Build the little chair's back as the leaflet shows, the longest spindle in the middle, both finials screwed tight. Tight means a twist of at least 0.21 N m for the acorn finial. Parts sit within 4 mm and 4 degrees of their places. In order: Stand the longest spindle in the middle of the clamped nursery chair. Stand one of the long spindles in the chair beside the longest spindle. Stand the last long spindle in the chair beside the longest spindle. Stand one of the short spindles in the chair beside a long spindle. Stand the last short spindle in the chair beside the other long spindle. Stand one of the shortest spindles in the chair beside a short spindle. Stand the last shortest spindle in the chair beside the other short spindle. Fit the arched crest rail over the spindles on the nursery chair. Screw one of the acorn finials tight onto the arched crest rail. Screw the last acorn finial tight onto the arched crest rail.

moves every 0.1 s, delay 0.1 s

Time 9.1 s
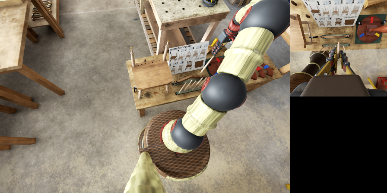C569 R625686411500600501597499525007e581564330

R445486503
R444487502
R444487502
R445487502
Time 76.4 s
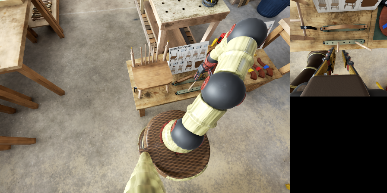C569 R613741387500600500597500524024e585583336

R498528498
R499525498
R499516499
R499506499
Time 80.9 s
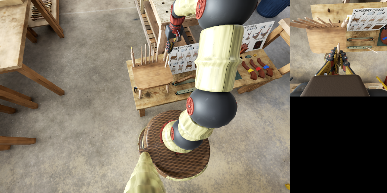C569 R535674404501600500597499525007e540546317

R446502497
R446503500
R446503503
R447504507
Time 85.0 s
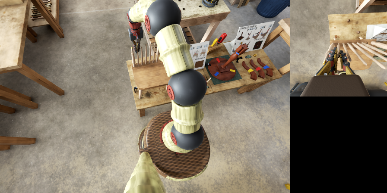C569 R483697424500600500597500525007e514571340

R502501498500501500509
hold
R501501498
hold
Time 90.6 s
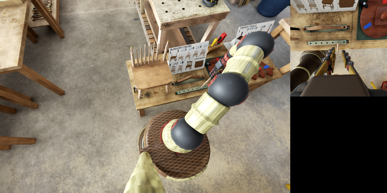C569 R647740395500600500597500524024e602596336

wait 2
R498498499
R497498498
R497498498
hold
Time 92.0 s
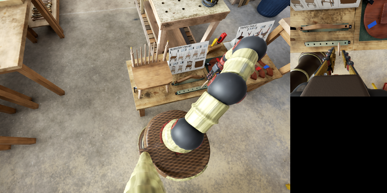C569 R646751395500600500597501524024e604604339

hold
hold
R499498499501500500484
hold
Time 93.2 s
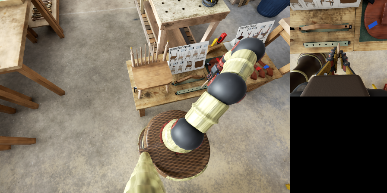C569 R646754395500600501597500524007e604606339

R499491499
R499482499
R500468499
R499457498
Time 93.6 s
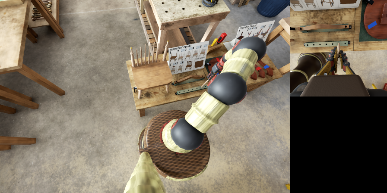C569 R646751395500600501597500524007e603603338

R500447499
R499443499
R499441499499500500500
R498442499
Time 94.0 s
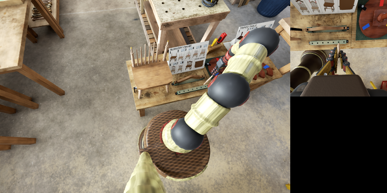C569 R646730395500600501597500524007e600588334

R496442499
R493442499
R487443499
R480445500
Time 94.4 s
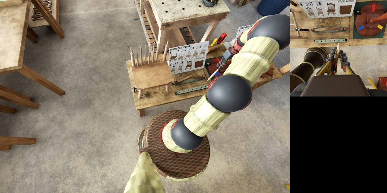C569 R644703395501600501597499524007e592569326

R472448501
R466453501
R459460501
R453467501
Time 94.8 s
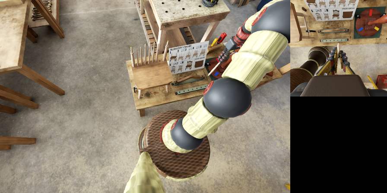C569 R634685395501600501597499524007e584559321

R448476501
R445483501
R443490501
R442494501
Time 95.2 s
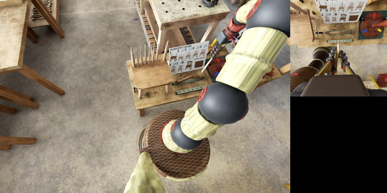C569 R614675396501600500597499524007e572550316

R442498501
R443500502
R443502503
R443502506
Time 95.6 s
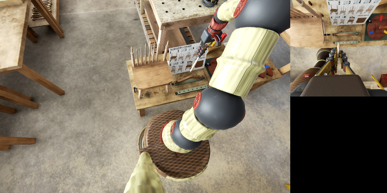C569 R590674397501600500597499524007e562546314

R444502510
R445503513
R447504518
R449504523
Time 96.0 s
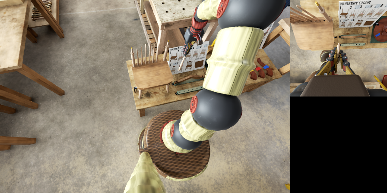C569 R566675401501600500597499524007e553546316

R452504529
R456504534
R462505539
R468506543
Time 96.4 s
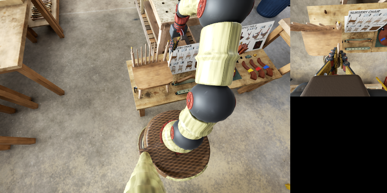C569 R546678412501600500597499524007e545551325

R475505544
R482505541
R490503531
R495501519
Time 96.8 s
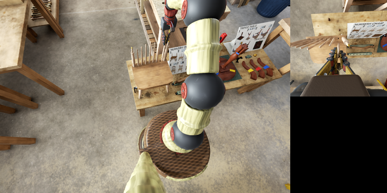C569 R534681430501600499597500524007e540562338

R499498507
R500497501
hold
R500499499501500500500
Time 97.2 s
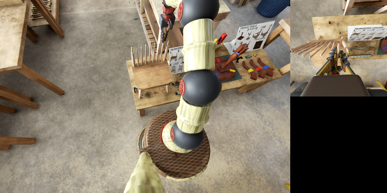C569 R533681435500600500597500524007e539565341

hold
hold
hold
hold
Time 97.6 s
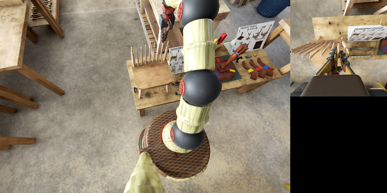C569 R533681436500600501597500524007e539565341

R501498498
R502498498
hold
hold
R500498499
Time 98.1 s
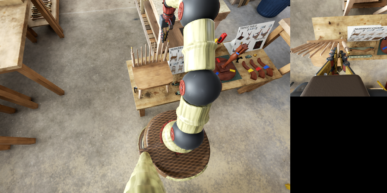C569 R533681435500600501597500524007e539565341

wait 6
R500503499
R500509499
R500517498
R500521499
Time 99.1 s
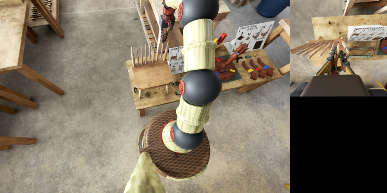C569 R533683436500600500597500524007e539566342

R500521498
R500517498
R500512498
R500511498
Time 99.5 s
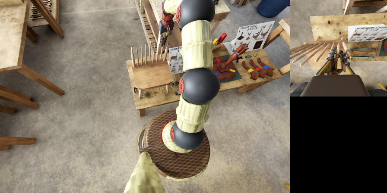C569 R533692435500600500597500524007e539570344

R500509499
R500508499
R500503499
hold
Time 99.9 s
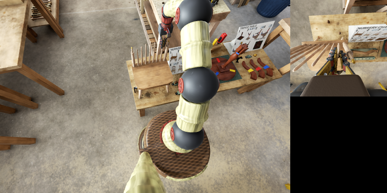C569 R533697436500600501597500524007e539572346

R500501498
hold
R501501498499500500509
hold
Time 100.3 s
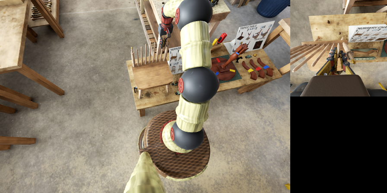C569 R533697436500600501597500524007e539572346

R500501498500500500500
R500501498
hold
hold
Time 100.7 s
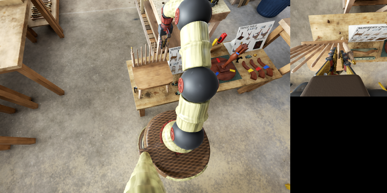C569 R533698435500600500597500524014e539573346

hold
hold
hold
hold
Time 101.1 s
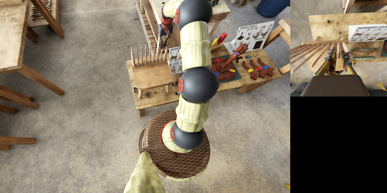C569 R533698435500600500597500524016e539572346

hold
hold
R500492499
R500484499
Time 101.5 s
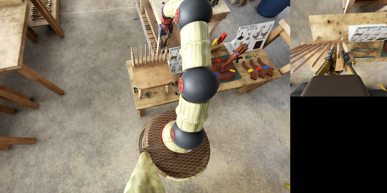C569 R533698435500600500597500524016e539572346

R500472498
R501466496
R502471491500497500500
R505484484500494500500
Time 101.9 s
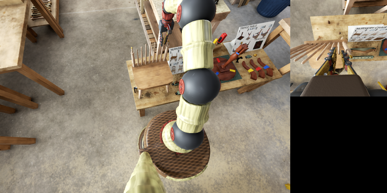C569 R533686435500600501597500525016e539565341

R514500478500490500500
R524511474499487500526
R534522476499484500500
R540527482500482500500
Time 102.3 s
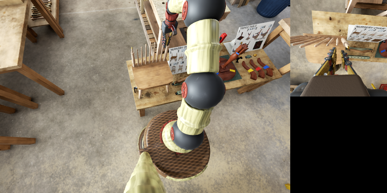C569 R539687427500600500593500537016e542562337

R543531487500481500500
R543532491500481500500
R542533493500482500500
R542532494500482499500
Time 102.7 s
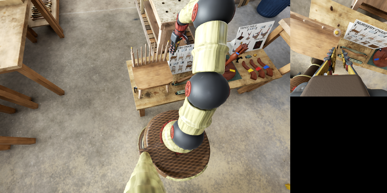C569 R556700422499600500579500561022e550566339

R542531494500481499500
R542532494500481499500
R541533494501481500500
R541532494501481500500
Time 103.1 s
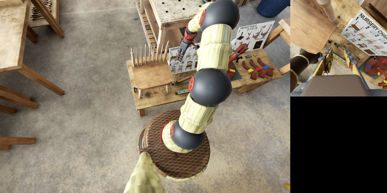C569 R574715420500600499559501581042e560575344

R542532493500481499500
R542532494501482499500
R541532495501482499500
R540532495501481499500
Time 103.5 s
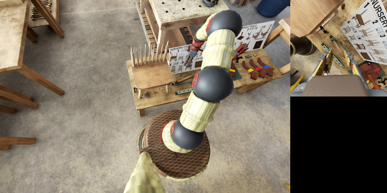C569 R595732418499600500532501595042e574589348

R538535495501481499500
R535538495501481499500
R530542495500481499500
R525545496500482499500
